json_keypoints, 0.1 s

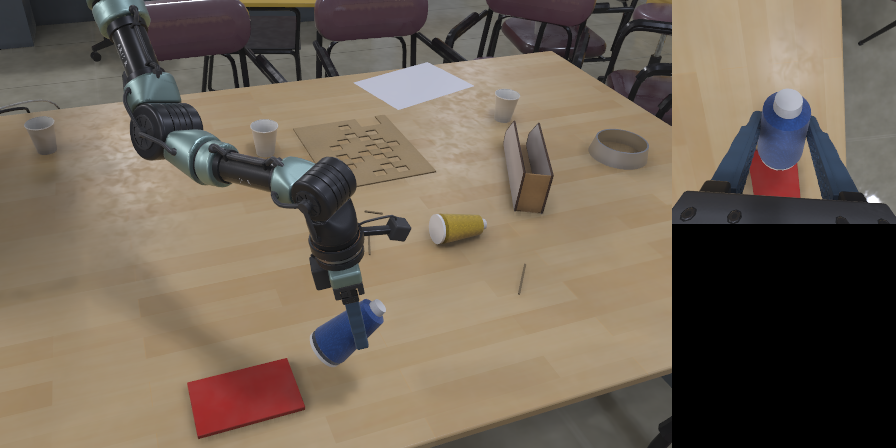R 308 -486 137, 21 -4 -98, -19 -98 0, 47. Camera 60 -1050 784, 28 75 -60, 94 -33 3
{"arm": {"points": [282.7, -481.5, 254.6, 314.3, -453.5, 137.5, 301.6, -518.8, 137.3]}}

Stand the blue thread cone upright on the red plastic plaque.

{"arm": {"points": [249.1, -484.5, 252.5, 294.9, -469.1, 139.0, 277.8, -523.1, 139.0]}}
